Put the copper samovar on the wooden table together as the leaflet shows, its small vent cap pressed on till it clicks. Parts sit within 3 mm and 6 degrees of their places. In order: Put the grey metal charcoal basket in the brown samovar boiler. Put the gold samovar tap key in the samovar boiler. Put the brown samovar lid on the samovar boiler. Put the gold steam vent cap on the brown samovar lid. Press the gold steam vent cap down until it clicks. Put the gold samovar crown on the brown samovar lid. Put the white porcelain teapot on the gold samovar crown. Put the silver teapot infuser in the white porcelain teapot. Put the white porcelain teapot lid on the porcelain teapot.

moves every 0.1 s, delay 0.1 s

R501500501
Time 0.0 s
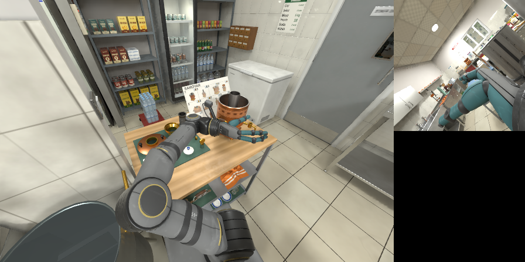C541 R548568333597485521520495402080t513490603i518589604m503590605e475573275

R501499502500499500500
R500495506500496500500
R498487513499490499500
R496476523498482498500
R491463533496474497500
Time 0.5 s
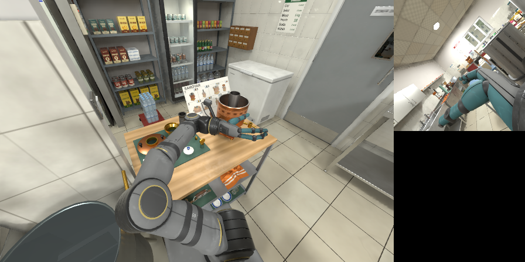C541 R548565336595485528528494404080t513490603i518589604m503590605e476572273

R484451543494465495500e510490473
R474438550492458492500
R462427554490452488500
R448417554488448483500
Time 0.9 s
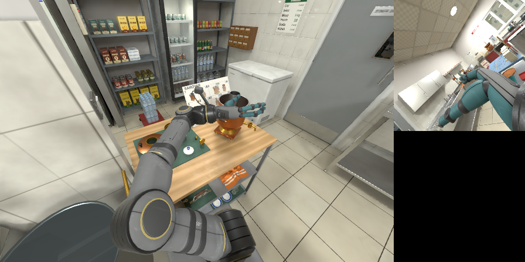C541 R541549352575483564562485423080t513490603i518589604m503590605e480568265

R435410549485445477500e532482460
R423408540483444470500e539481461
R414411529482445464500e545481464
R410421517481447458500e550482470
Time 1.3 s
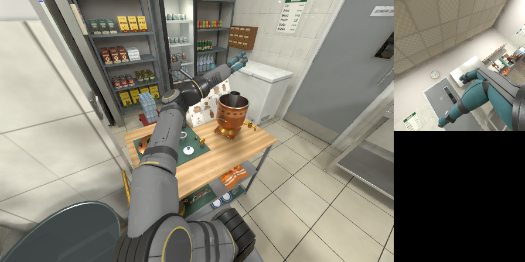C541 R518521366523483596585456472080t513490603i518589604m503590605e491562254

R411435506481450452500e553482477
R417453497481454447500e555483484
R426475490482458443500
R436498487482462440500
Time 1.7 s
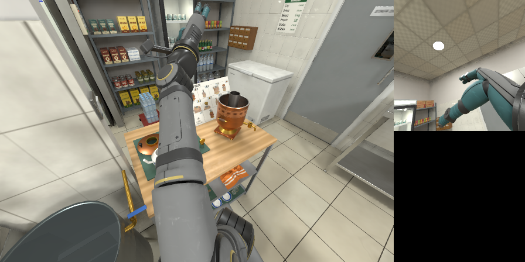C541 R489504367470506595553418522080t513490603i518589604m503590605e507557248

R449519486482466438500
R465538487481471438500e548488513
R481552489481475439500e543490518
R496562492480479441500e536491521
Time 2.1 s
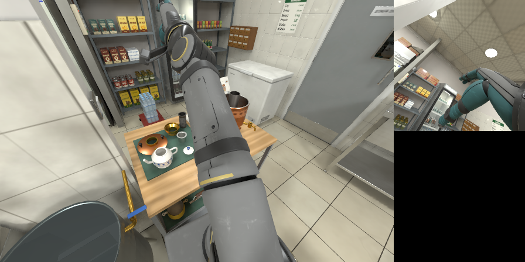C541 R475513362458547577484412545080t513490603i518589604m503590605e521553250

R509566494480482445500e528493523
R519565495480486449500e522494523
R526560494480489454500e516495522
R529552494482491459500e512496520
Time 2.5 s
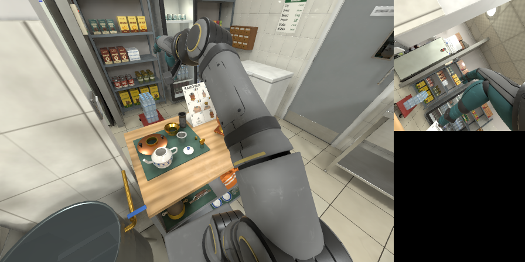C541 R480534359483579559434446552080t513490603i518589604m503590605e529551256

R529542495484494466500e508497518
R526533496487495472500e505498515
R520523496490497479500e503498512
R514515498493498486500
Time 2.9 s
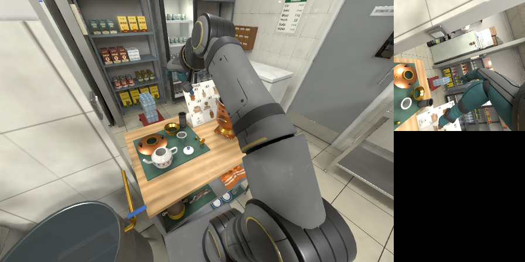C541 R489546357507588547418479553080t513490603i518589604m503590605e531551261

hold
hold
hold
hold
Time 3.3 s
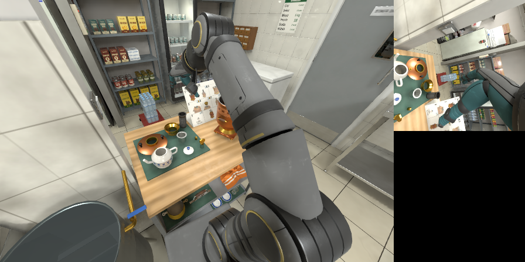C541 R491548356513589544416486553080t513490603i518589604m503590605e531551262

hold
hold
hold
hold
R500500502
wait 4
R500497501
R500491501e500491500
R500482501e500482501
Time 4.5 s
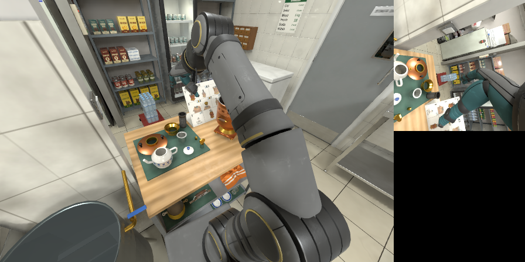C541 R491547356513589544416486553080t513490603i518589604m503590605e531550263

R500473501e500474501
R501469501e500471501
R501471501e500471500
R501478501e501475499
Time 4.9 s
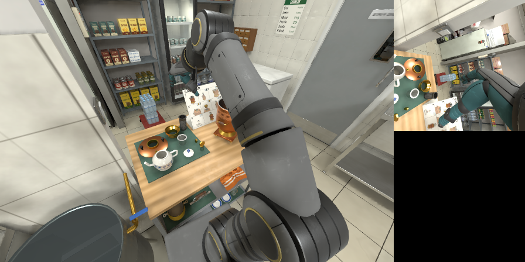C541 R491547356513589544416486553080t513490603i518589604m503590605e531550263

R500488501
hold
hold
hold
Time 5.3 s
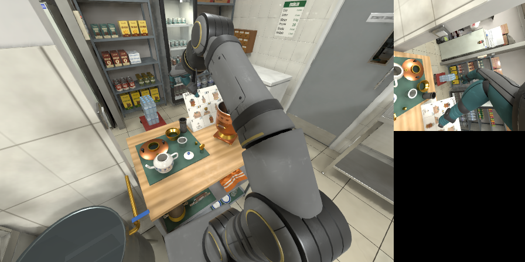C541 R491548356513589544416486553080t513490603i518589604m503590605e531551262

hold
B501494502
B503484505
B506470508
B509458512
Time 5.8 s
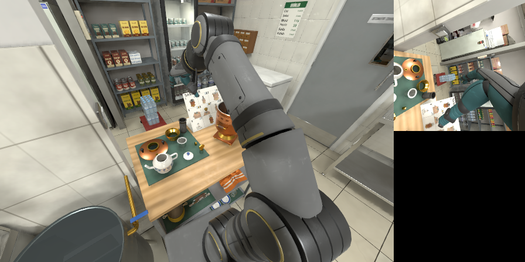C541 R491548357513589544416486553080t513490603i518589604m503590605e532550263

B511447515
B513439518
B514434519
B515432520
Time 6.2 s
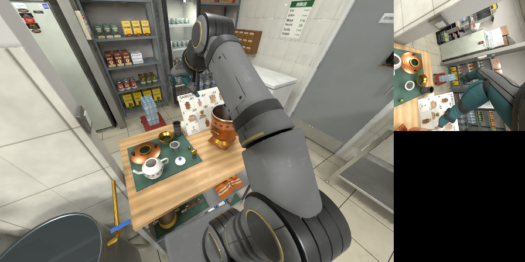C541 R491548356513589544416486553080t513490603i518589604m503590605e531551263

B514432519
B514436518
B512443516
B510453514
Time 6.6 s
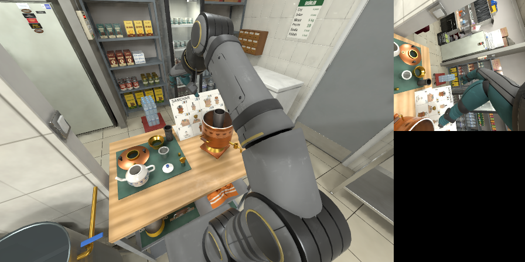C541 R490548356513589544416486553080t513490603i518589604m503590605e528551260

B507464511
B505477507
hold
hold
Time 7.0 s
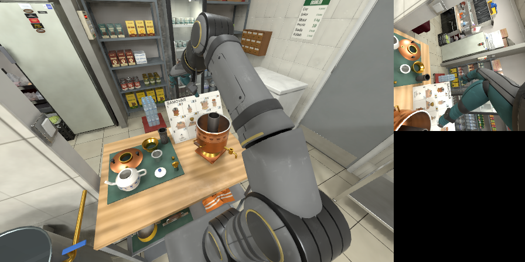C541 R490548356513589544416486553080t513490603i518589604m503590605e530551262

hold
hold
hold
hold
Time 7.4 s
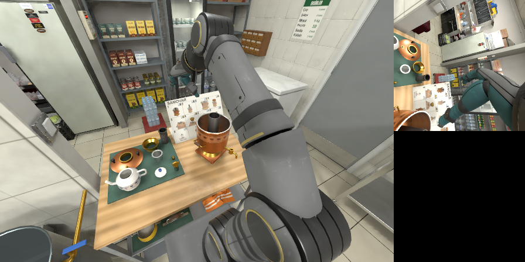C541 R491548356513589544416486553080t513490603i518589604m503590605e531551262

Rt500497499i500504498m500502499
Rt500490495i500512494m500508496
Rt499484491i500517489m500514492
Rt499484488i500518487m500514490
Rt498489491i500513490m500513490
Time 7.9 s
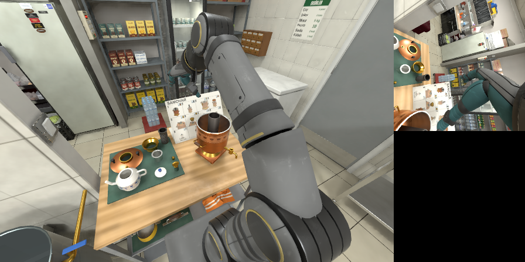C541 R491548356513589544416486553080t512478597i518600599m503600600e531551262

Rt499494494i500508492m500509493
Rt500497497i500503496
Rm500502498
R499501501t502502502i500494505m500496503
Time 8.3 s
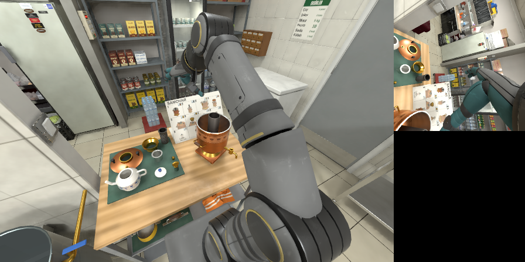C541 R491548356513589544416486553080t511469590i518610590m503610591e531551262

R495504502t501508507i500488509m500490508
R489510504t501511508i500488509m500488509
R479521507499499499500t500510507i500487509m500487509
R468531510499498498500i500488507m500487507
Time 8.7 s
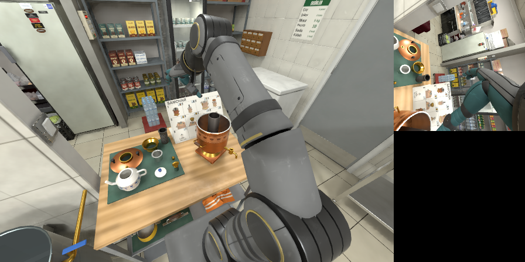C541 R489550357513589544416486553080t513477596i518599598m503600599e531550263

R459540513499497498500t500504503i500487506m500487505
R452545514499497498500t500504502i500492503m500494502
R449549515499497498500t500506503m500496501
R448550516499497498500t500508503i500498500m500497500
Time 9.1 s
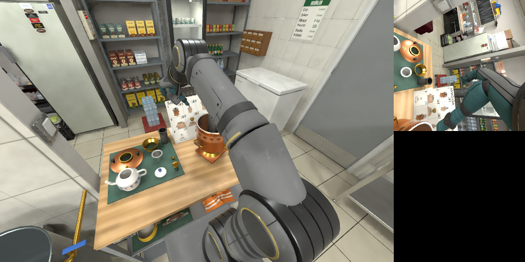C541 R477561360514589543415489551080t513484601i518586605m503588605e528550266

R450551518499496498500t500505502
R452552520499496498500t500505502i500499500
R455553524499496498500
R459554529499496498500t500506502i500499501
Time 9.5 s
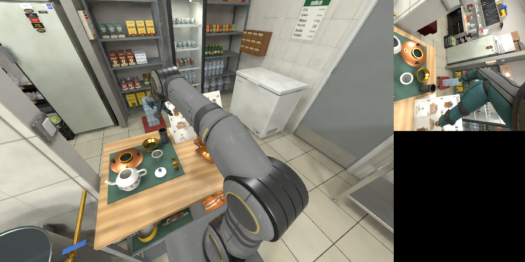C541 R461577365515589542413492548080t513491603i518585605m503585605e523550274

R464555534t500503501i500500501
R469555539499497498500
R474554543499497498500
R479554547499496498500
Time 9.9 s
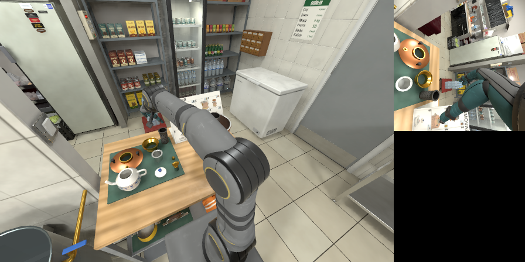C541 R450594375516590542411494546077t513494605i517584606m503585605e515552287

R485553550500496498500
R490552553500496498500
R493551554500497498500
R495551554499497498500
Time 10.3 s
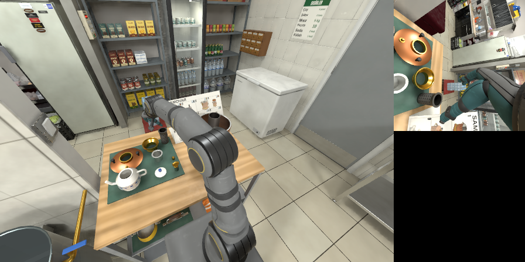C541 R444610390516590541409497542077t513494605i517583606m503585605e507560302

R495550551499497499500
R496548547499497499500
R498543540
R499537531
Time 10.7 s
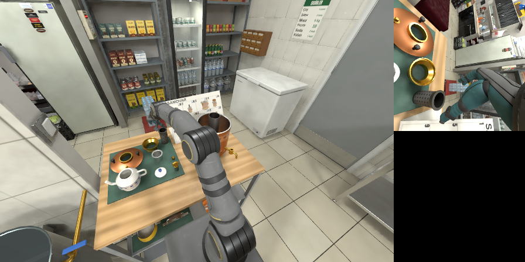C541 R442625405517590540408500539077t513494605i517583606m503585605e503572316

R500528521501499500500
R500520512
R500511506
hold
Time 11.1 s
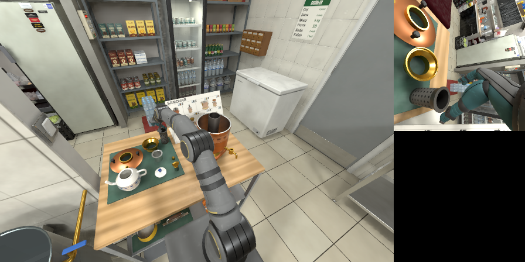C541 R442634412517590541408500538077t513494605i517583606m503585605e501579320

hold
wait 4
R501499499
hold
hold
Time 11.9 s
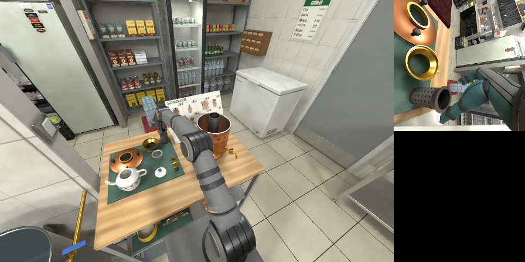C541 R442635412516590541408500538077t513494605i517583606m503585605e501579320

hold
R501500501
R503504503
R505510506
R507517509499500499500
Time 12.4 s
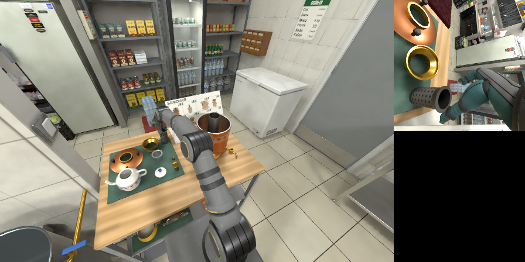C541 R442636412517590541407500538077t513494605i517583606m503585605e502579321

R507522510
R506524508
R504524505
R502520502
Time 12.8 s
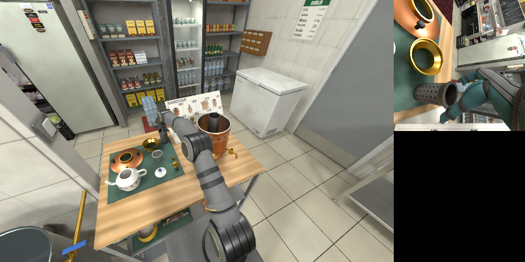C541 R444642415517590540408501538077t513494605i517583606m503585605e502582323

R501517500
R500511500
hold
hold
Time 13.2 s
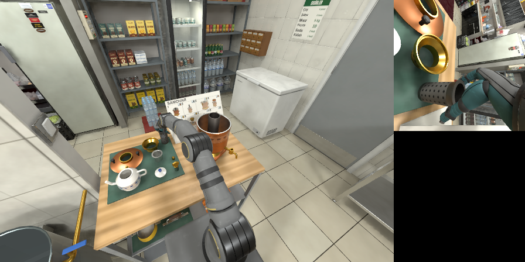C541 R444648415517590540408501538077t513494605i517583606m503585605e501584324

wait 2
Rt500502500m500497500
Rt500504500i500500499m500495500
Rt500504500i500500499m500494500
Rt500503499i500500499m500495500
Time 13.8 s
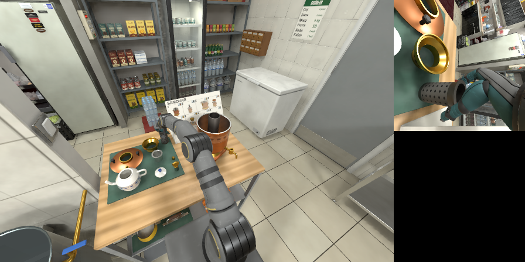C541 R444648415517590540408501538072t513497605i517582606m503582605e501585324

Rt500503500i500502499m500495501
Rt500504500m500495501
Rt500505500i500508498m500495500
Rm500495500
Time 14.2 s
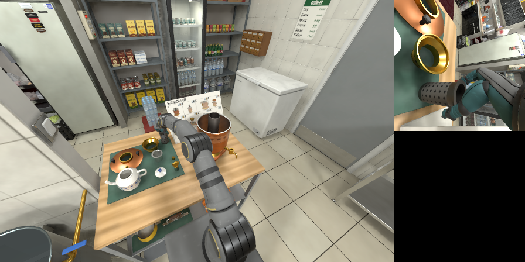C541 R444648415517590540408501538063t513502605i517581607m504575606e501585324

Rt500504500m500495499
Rt500504500m500495500
Rt500505500m500495500
Rm500495500
Rt500504500m500500499
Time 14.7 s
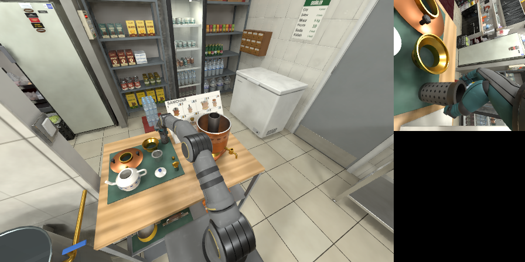C541 R444648415517590540408501538058t513508605i517587605m504568605e501585324

Ri500498501m500499500
Rt500510499i500492502m500496499
Rt501517498i500487503m500492499
R501498500t501518497i500488502m500491498
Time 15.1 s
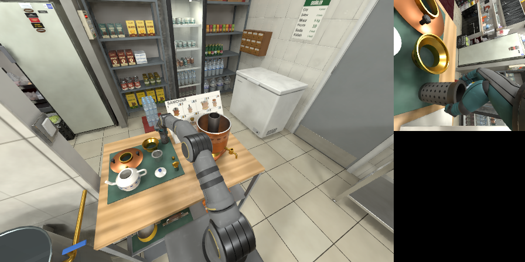C541 R444648415517590540408501538054t513510604i517585606m503569605e501585324

R501493500t500518497i500490501m500488498
R502486500m501486497
R506473498t500518497i500496500
R513461496
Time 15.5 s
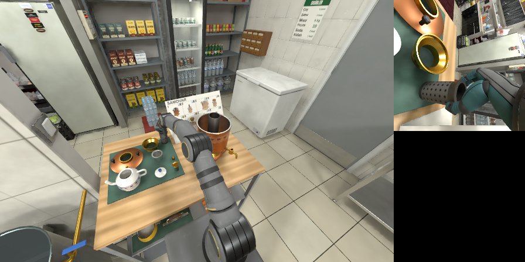C541 R444647415517590540408501538046t514513604i517574607m503569605e502584324

R524449493500501500500
R533442491
R539438489500502500500
R542437488
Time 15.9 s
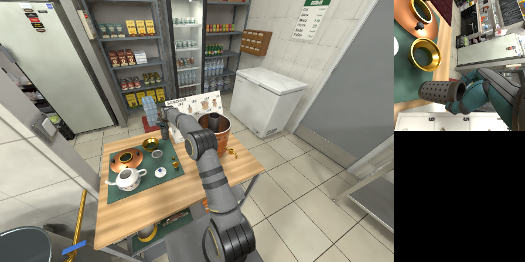C541 R451631413518590540408501539046t514513604i518573607m504569605e508573319

R544437487500502500500
R545438487
R546438487t498518496
R545438487499501500500
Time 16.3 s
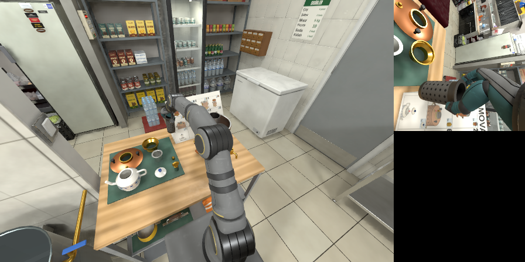C541 R464612409518590540408500540046t514513604i518574607m504569605e516564311

R546438488499502500500
R545438487
R546438487500502500500
R546439487
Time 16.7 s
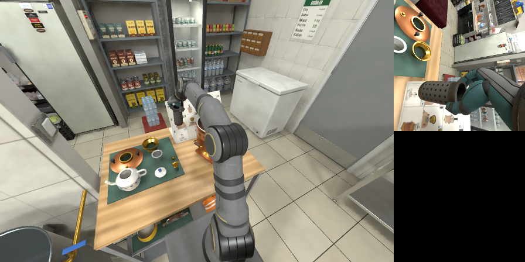C541 R476596406518590540409500541046t513513604i518574607m504569606e520560306

R548440487500502500500
R550443487
R554447485
R558453484500502500500
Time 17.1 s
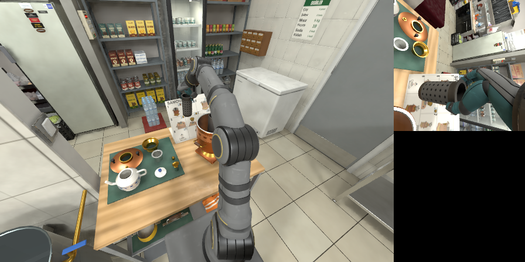C541 R490578402519590540410500543046t513513604i518574607m504569606e523557302

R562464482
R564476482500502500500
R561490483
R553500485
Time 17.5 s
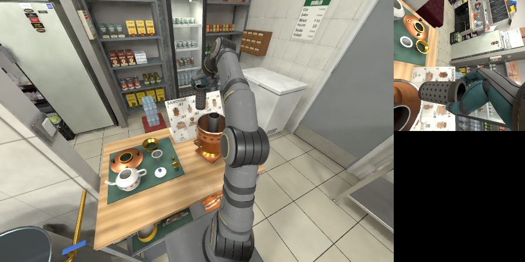C541 R509565397520590540410500544046t513513604i518574607m504569606e528556299

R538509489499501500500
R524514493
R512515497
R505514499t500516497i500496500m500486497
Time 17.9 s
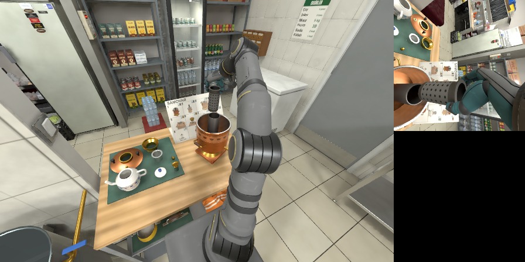C541 R523566393520590539411500545045t513513604i518573607m504570606e531554294

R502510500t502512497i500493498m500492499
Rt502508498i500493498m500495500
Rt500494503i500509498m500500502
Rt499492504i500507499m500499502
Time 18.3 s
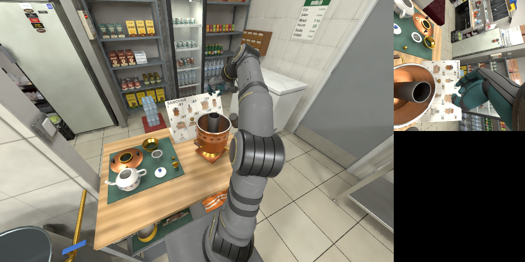C541 R524570393520590539411500545013t514534600i517565606m504553603e530553292

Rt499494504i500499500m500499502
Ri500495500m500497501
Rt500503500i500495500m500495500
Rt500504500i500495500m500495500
